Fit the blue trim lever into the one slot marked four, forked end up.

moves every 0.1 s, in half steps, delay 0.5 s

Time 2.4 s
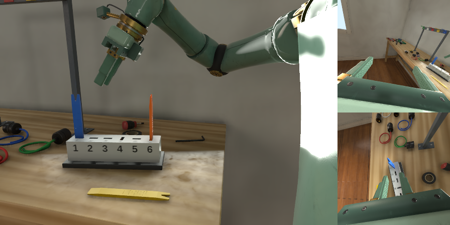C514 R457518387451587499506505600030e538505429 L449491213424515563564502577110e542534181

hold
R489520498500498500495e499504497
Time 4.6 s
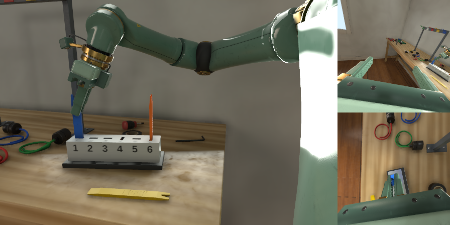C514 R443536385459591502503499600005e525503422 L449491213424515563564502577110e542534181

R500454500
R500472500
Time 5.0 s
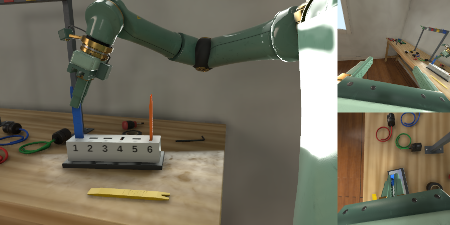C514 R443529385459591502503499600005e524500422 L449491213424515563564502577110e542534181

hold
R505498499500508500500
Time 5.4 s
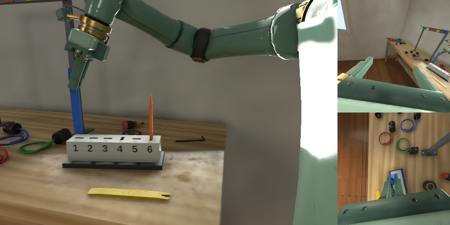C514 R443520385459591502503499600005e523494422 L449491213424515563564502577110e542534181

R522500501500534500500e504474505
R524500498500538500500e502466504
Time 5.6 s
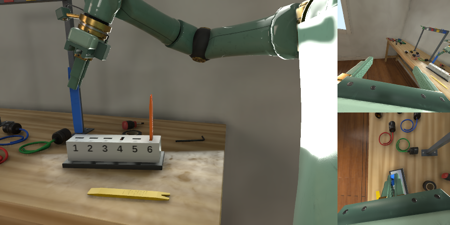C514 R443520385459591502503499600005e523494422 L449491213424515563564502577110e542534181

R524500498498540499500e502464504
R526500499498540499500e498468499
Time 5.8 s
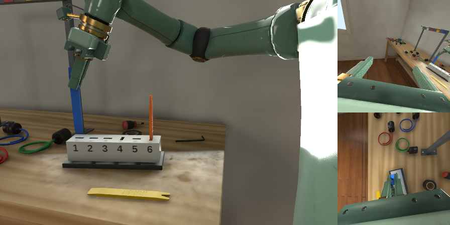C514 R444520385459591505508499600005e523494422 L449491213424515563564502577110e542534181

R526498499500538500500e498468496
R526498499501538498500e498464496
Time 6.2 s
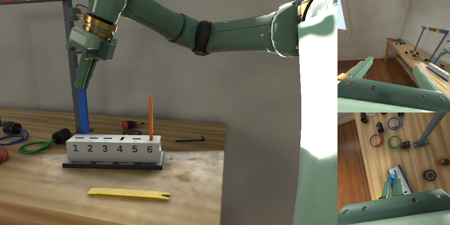C514 R448520385461591514531499595005e524489423 L449491213424515563564502577110e542534181

R524500498500540500500e493474492
R526500499498538499500e495476493
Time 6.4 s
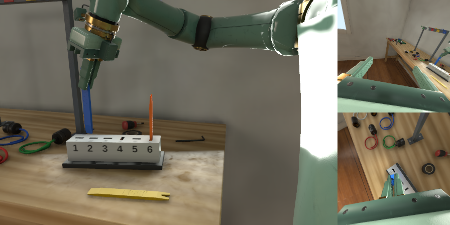C514 R450520385463591519544500590005e524486423 L449491213424515563564502577110e542534181

R526498499499538497500e494470490
R526498499501540498500e493474489
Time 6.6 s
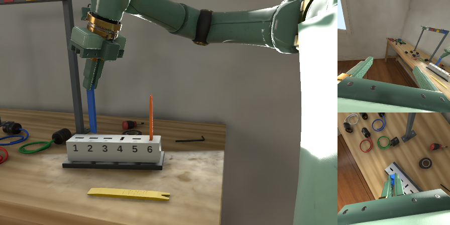C514 R453520385466591524556499583005e523482422 L449491213424515563564502577110e542534181

R525500501500540500500e492472486
R525500501500540500500
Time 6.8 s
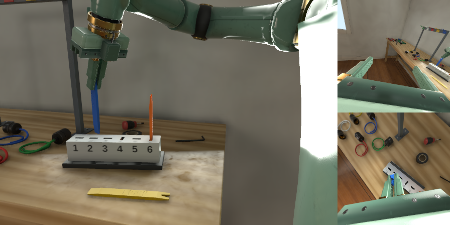C514 R455520385469591529568499574005e523479421 L449491213424515563564502577110e542534181

R526498499500540500500e494480490
R524500498500538500500e494482490
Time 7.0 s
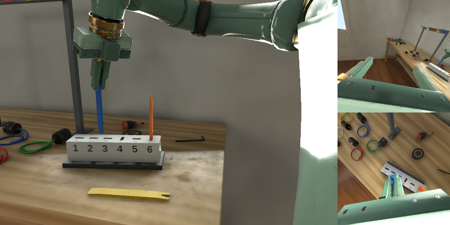C514 R458520385474591532577500563005e522476421 L449491213424515563564502577110e542534181

R524502498498538499500e494484490
R526504499499540497500e495490493
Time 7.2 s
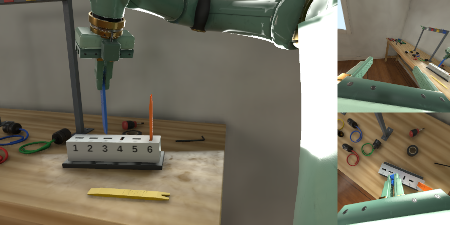C514 R461520385479591536586500551005e521474419 L449491213424515563564502577110e542534181

R523506500501538498500e495490493
R516508500500530500500e495492493
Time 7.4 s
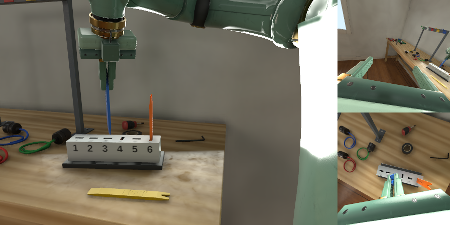C514 R464520385485591540594500535005e521470418 L449491213424515563564502577110e542534181

R510506499500522500500
R507504500500512500500
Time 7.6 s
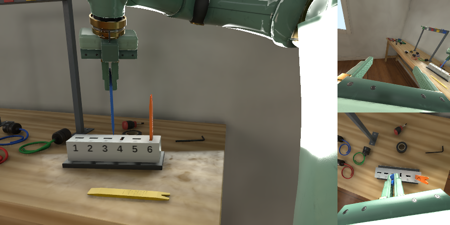C514 R466520385489591541597500525005e520469417 L449491213424515563564502577110e542534181

hold
hold
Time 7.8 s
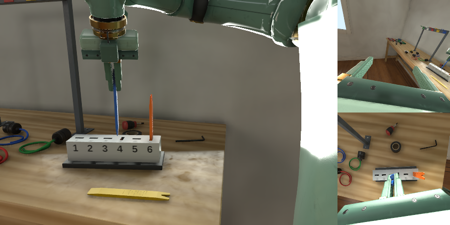C514 R468520385496591542599500511005e520468416 L449491213424515563564502577110e542534181

R500498500
hold
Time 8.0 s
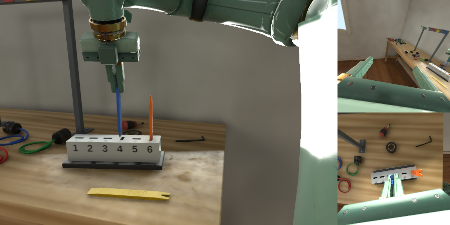C514 R470521385500591542600500501005e519467415 L449491213424515563564502577110e542534181

R501500503
R501502505
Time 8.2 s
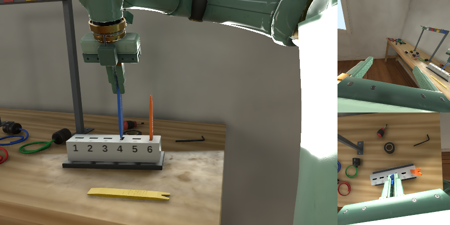C514 R470522385501591542600500497005e519467415 L449491213424515563564502577110e542534181

R502508504
R502514501
R500520500
R500528500
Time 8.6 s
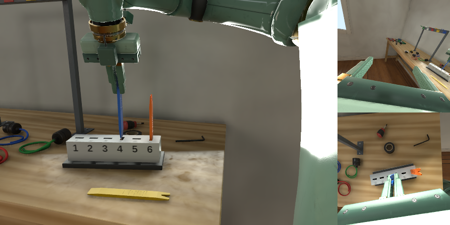C514 R470522385501591542600500497005e519467415 L449491213424515563564502577110e542534181

R500534500
R500538500
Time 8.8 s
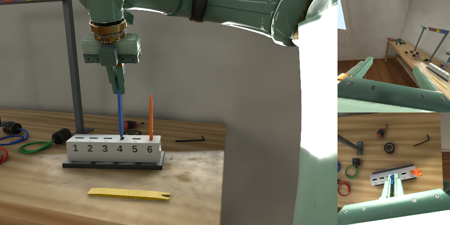C514 R470522385501591542600500497005e519467415 L449491213424515563564502577110e542534181

R500536500
R500530500
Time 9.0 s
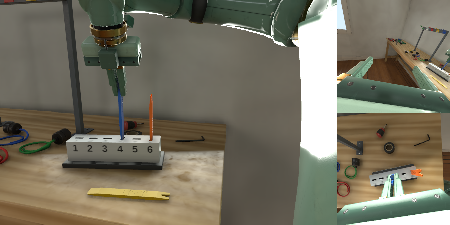C514 R470524385501591542600500497005e519468416 L449491213424515563564502577110e542534181

R502522501
R502514501
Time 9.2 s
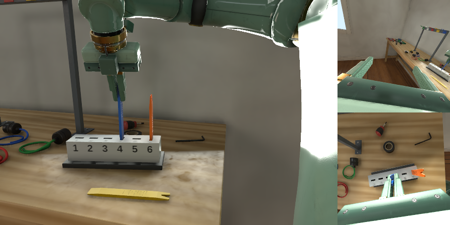C514 R470527385501591542600500498005e519470416 L449491213424515563564502577110e542534181

R500506500
hold
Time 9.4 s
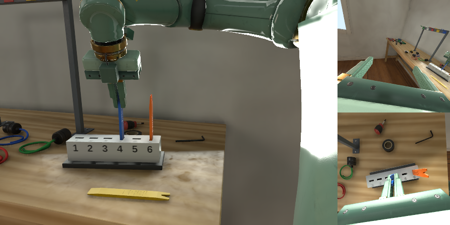C514 R470531385501591542600500498005e518473416 L449491213424515563564502577110e542534181

hold
hold
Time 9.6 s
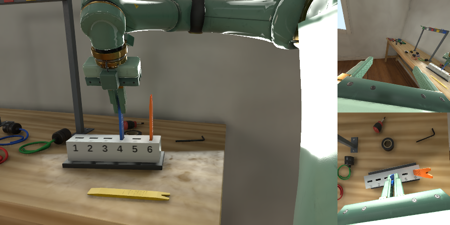C514 R470534385501591542600500498005e518475416 L449491213424515563564502577110e542534181

R502502501500500500519
hold
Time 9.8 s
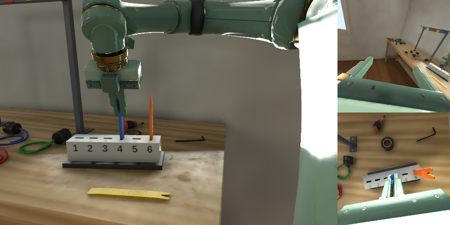C514 R470535385501591542600500498005e518476416 L449491213424515563564502577110e542534181

R500502500
hold
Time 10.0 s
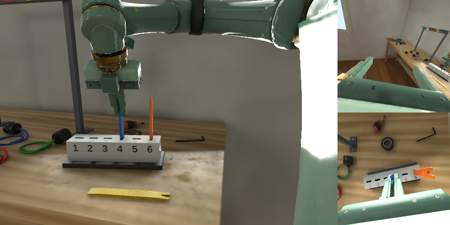C514 R470535385501591543600500498005e518476416 L449491213424515563564502577110e542534181

R500490496
R502474489
R501452478
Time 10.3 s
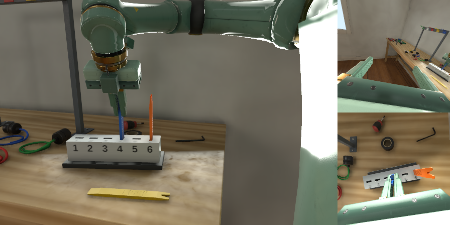C514 R470535385501590543600500498014e518476416 L449491213424515563564502577110e542534181

R500432468
R500418461500500500523
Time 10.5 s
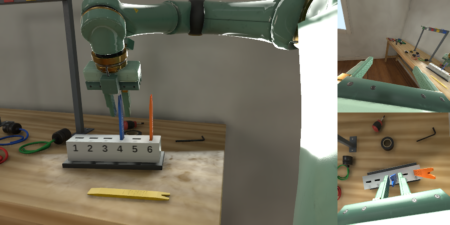C514 R470536385501590543600500498024e518476416 L449491213424515563564502577110e542534181

R501414459
R500424465500500500540
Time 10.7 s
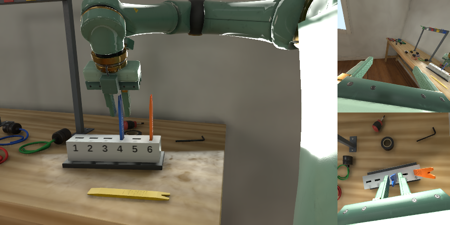C514 R470535385501591543600500498024e517476416 L449491213424515563564502577110e542534181

R500442472500500500540
R500466484500500500533
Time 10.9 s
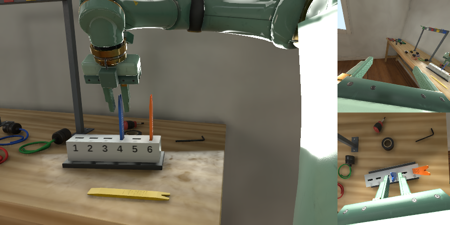C514 R470531383501591542600500497024e517473415 L449491213424515563564502577110e542534181

R501484494
hold
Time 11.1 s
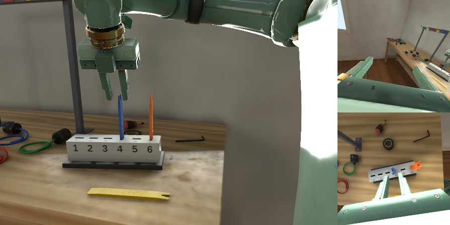C514 R470522379501591542600500497039e516467412 L449491213424515563564502577110e542534181

hold
R500500500
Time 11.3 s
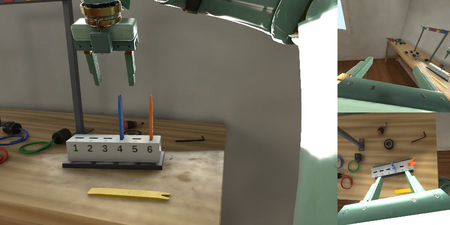C514 R470514375501590543600500497077e515462409 L449491213424515563564502577110e542534181

hold
hold
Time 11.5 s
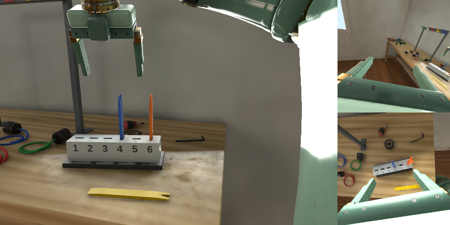C514 R470510373501590543600500497110e515459407 L449491213424515563564502577110e542534181

hold
hold
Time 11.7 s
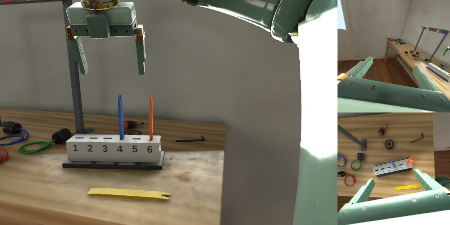C514 R470509373501590543600500497110e515459407 L449491213424515563564502577110e542534181

hold
hold
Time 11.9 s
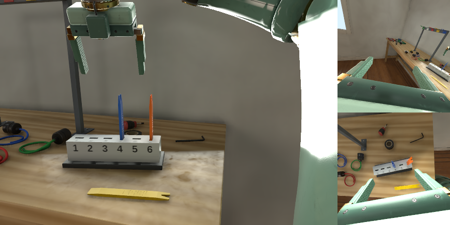C514 R470509373501590543600500497110e515459407 L449491213424515563564502577110e542534181

hold
hold
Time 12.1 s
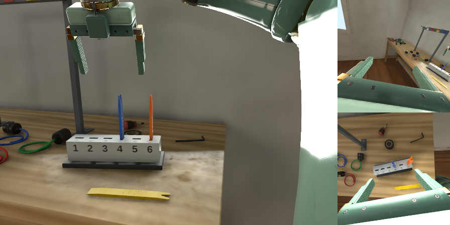C514 R470510373501590543600500497110e515459407 L449491213424515563564502577110e542534181

hold
hold
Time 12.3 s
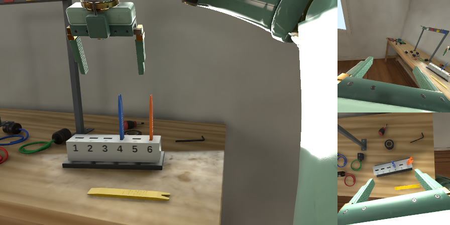C514 R470510373501590543600500497110e515459407 L449491213424515563564502577110e542534181

hold
hold
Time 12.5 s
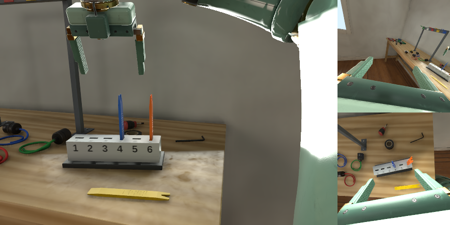C514 R470510373501590543600500497110e515459407 L449491213424515563564502577110e542534181

hold
hold
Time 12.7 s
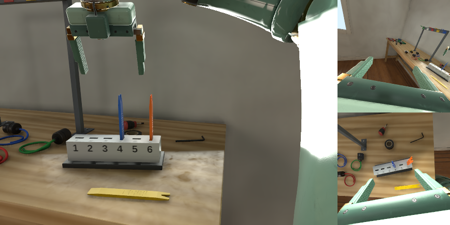C514 R470510373501590543600500497110e515459407 L449491213424515563564502577110e542534181

done
